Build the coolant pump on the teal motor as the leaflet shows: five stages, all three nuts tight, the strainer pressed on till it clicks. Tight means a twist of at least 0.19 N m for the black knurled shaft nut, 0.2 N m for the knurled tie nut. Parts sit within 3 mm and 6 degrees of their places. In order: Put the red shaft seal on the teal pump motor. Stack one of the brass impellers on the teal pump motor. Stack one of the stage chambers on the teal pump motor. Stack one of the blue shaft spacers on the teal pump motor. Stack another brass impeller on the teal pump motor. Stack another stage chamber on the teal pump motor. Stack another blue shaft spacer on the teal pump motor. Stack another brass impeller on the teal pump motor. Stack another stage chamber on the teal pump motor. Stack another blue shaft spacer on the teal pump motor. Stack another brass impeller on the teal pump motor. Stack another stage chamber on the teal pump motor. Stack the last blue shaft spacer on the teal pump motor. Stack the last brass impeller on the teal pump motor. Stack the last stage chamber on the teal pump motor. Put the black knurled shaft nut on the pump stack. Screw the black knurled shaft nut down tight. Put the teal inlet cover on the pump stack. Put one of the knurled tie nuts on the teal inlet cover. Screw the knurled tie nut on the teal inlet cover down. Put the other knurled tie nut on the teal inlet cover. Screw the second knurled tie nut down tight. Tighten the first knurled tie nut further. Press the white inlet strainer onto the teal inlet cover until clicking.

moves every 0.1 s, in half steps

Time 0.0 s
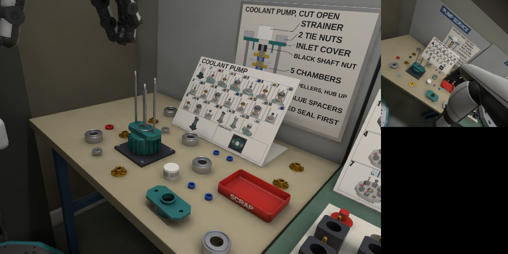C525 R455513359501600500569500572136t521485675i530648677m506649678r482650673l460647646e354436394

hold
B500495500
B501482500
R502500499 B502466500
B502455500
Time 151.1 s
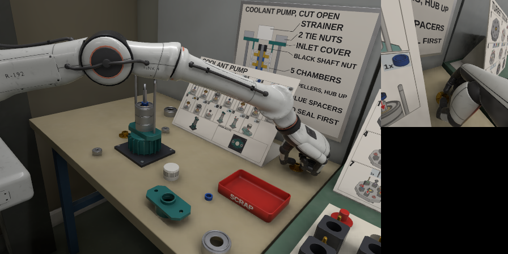C525 R595611433505595531599499486004t524547655i525583657m509561605r486557594l470555584e460528393

Rt500499500i500499500
Rt500504498i501495497m500500498r500500498l501500499
Rt501509496i502491495m500500495r500500496l501501496
Rt501513494i502488493r500500496
Rm500500495r500500496l501501496
Rt502515494i503486493m500500496r500500496l501501497
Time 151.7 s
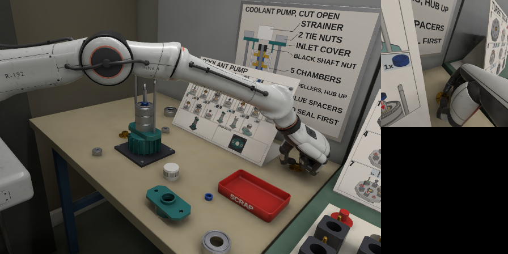C525 R595611433505595531599499486004t524547655i526582657m509562599r486557588l470557579e460528393

Rm500500496r500500496l501501497
Rm500500496r500501496l500501497
Rm500500496r499501496l500500497
R496488501m500500496r499501496l500501497
R496474499m500501496r499501496l500501497
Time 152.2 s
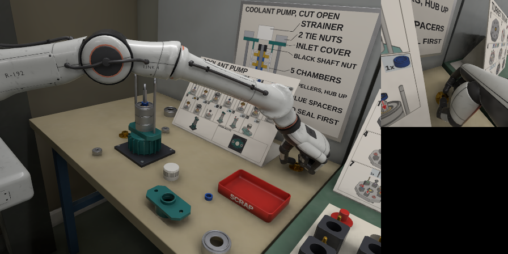C525 R595610433505595531599500486004t524547655i527582657m509562592r486558582l469558574e459528393

R491456495498498499500
R480446490498494499500m500502498r500502498l500501498
R461440481500488500500
R442438470500482500500
R425436462500476500500
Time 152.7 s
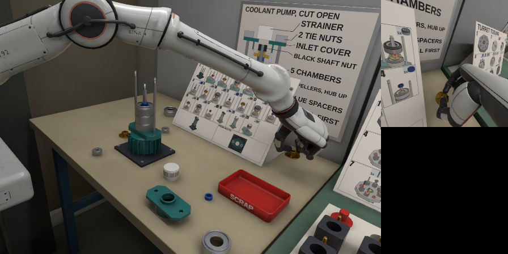C525 R585595428503595531600498496005t524547655i527582657m509564589r486560580l469559572e454510390

R420436460501474502500
R417434463501474504500
R415436471501474504500
R412438481499476504500
R413442491499476504500
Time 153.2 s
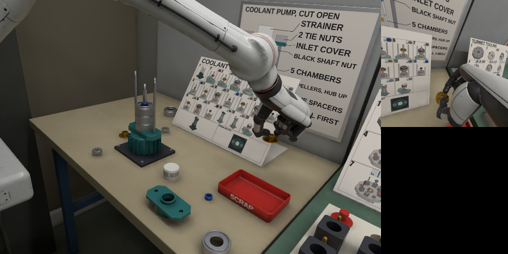C525 R563579421497595530598498518005t524547655i527582657m509564589r486560579l469559572e438486382

R417448501501472504500
R420452506501466504500
R417454515501462504500
R411452524501462504500
R407452529501464504500
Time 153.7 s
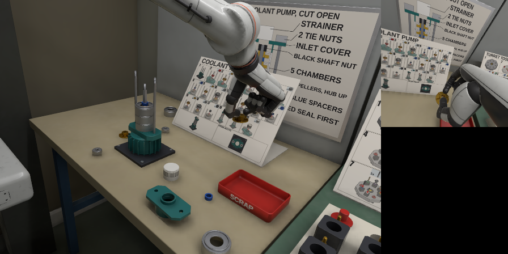C525 R539566424487595527588498547005t524547655i527582657m509564589r486560579l469559572e424475380

R404452533501464502500
R404454534501464502500
R404452534499466504500
R404452533499466504500
R404452534501464504500
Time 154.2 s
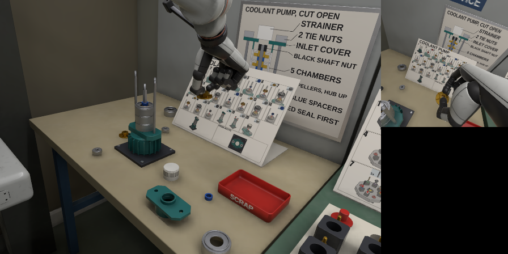C525 R513554433481596521569498572005t524547655i527582657m509564589r486560579l469559572e409467380

R404452534501464504500
R404452534501464504500
R404452534501464504500
R404454533498466506500t503515493r499501500
R406454533498466506500
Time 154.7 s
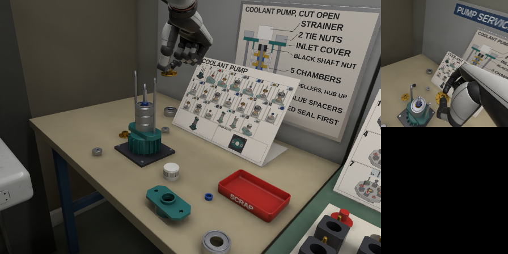C525 R487542442474596513543499590005t525547655i527582657m509564589r485561580l469560572e396462380

R411456530501468504500i501487494
R425468526501472504500
R443490520501478504500
R465524514501486504500
R483560508
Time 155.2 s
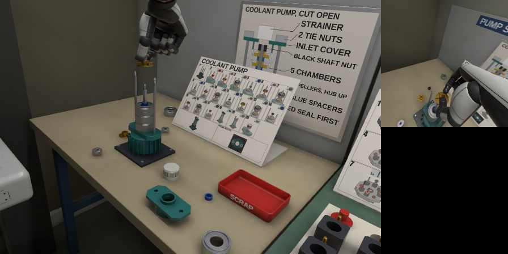C525 R472541447472596508525499597004t526548655i525583658m509564589r485561580l469560572e389461380

R496570501
R498558499
R499532498500500500500
R499512498
hold
